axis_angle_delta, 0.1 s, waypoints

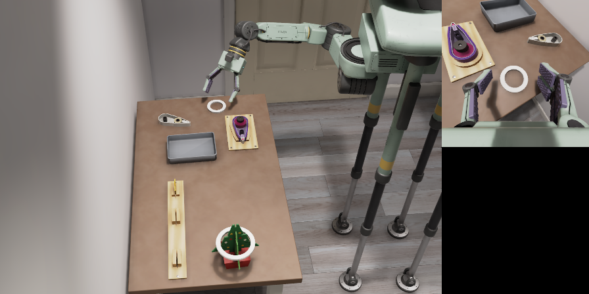R 675 -91 854, 37 66 -66, 92 -38 14, 86. Base. Camera 565 1381 2108, 5 -69 -72, -100 -6 -2

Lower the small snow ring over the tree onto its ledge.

position: 0.1 -0.2 -0.2; rotation: -0.93 0.08 -0.35 0.3
base: 0.0 0.0 0.0
